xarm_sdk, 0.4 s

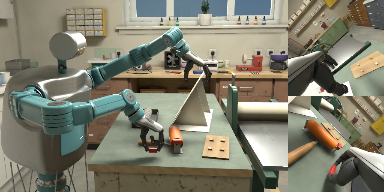R 566 -88 37, 0 0 -100, 95 30 0, 16, tips 15 24 124, 16 68 125, 7 43 71. L 678 174 255, 0 0 -100, -95 -32 0, 68, tips 15 -5 125, 21 -88 126, 4 -88 126. Base. Camera 937 -1165 511, -34 91 -23, 94 35 -1
right.set_servo_cartesian([566.2, -88.5, 36.8, 180.0, 0.0, 107.7])
right.set_gripper_position(145)
right.move_thumb(15.3, 24.4, 124.0)
right.move_index(15.8, 68.3, 124.9)
right.move_middle(6.7, 43.3, 70.8)
left.set_servo_cartesian([677.8, 174.1, 255.0, -179.9, 0.2, -71.1])
left.set_gripper_position(605)
left.move_thumb(15.2, -4.9, 124.5)
left.move_index(21.3, -88.1, 125.8)
left.move_middle(3.8, -88.2, 125.8)
base.move(0.0, 0.0, 0.0)

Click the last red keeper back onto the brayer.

right.set_servo_cartesian([570.7, -45.1, 89.0, 180.0, 0.1, 107.7])
right.set_gripper_position(12)
right.move_thumb(16.5, 36.1, 121.3)
right.move_index(17.4, 56.7, 122.0)
right.move_middle(6.7, 43.4, 66.8)
left.set_servo_cartesian([677.7, 174.2, 255.1, -179.9, 0.2, -71.1])
left.set_gripper_position(603)
left.move_thumb(15.5, -4.8, 124.6)
left.move_index(21.4, -88.1, 125.8)
left.move_middle(3.9, -88.4, 125.8)
